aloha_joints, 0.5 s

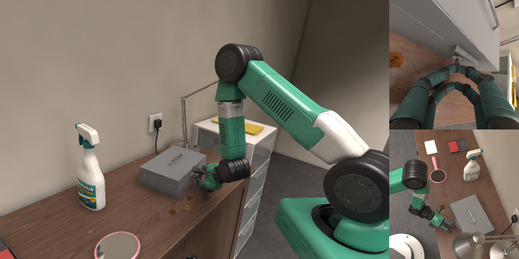R joints 57 57 139 18 -64 26, 259 -440 32, 15 -74 -65, -21 -67 71, 0, tips 21 -3 145, 18 12 148, -18 5 145, -18 -4 145. Torso joints 826. Camera 472 326 534, -18 -92 -34, -98 16 10
[1.000, 0.995, 2.423, 0.316, -1.123, 0.457, 0.00, 0.021, -0.003, 0.145, 0.018, 0.012, 0.148, -0.018, 0.005, 0.145, -0.018, -0.004, 0.145, 0.826]

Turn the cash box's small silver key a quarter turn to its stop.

[1.021, 0.956, 2.416, 0.278, -1.026, 0.514, 0.02, 0.021, -0.006, 0.145, 0.018, 0.016, 0.148, -0.018, 0.009, 0.145, -0.018, -0.007, 0.145, 0.826]
